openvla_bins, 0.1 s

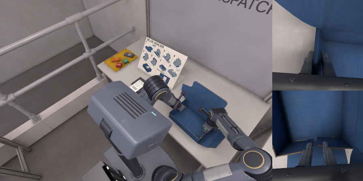R 460 250 954, 13 56 82, 76 -59 27, 22. L 340 118 1112, 49 20 85, 63 59 -51, 18. Base. Camera 1831, -9 -59 -80

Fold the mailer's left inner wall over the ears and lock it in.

128 128 128 128 128 128 54 127 128 129 128 128 128 38 128 128 128
